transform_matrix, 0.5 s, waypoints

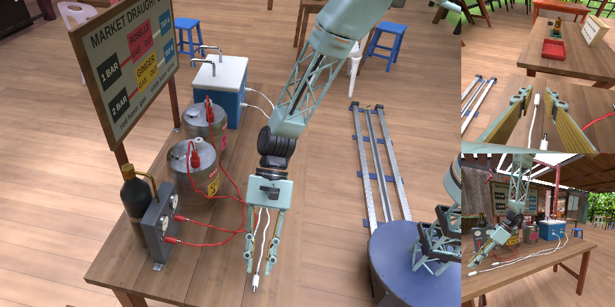R 776 487 82, -2 71 -71, 100 3 0, 34. Camera 774 881 851, 16 -72 -68, -98 -22 1
matrix: -0.022 1.000 -0.021 0.776 0.708 0.031 0.706 0.487 0.706 0.001 -0.708 0.082; gripper: 0.034

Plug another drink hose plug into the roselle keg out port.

matrix: 0.004 1.000 0.002 0.777 0.708 -0.004 0.707 0.488 0.707 -0.001 -0.708 0.029
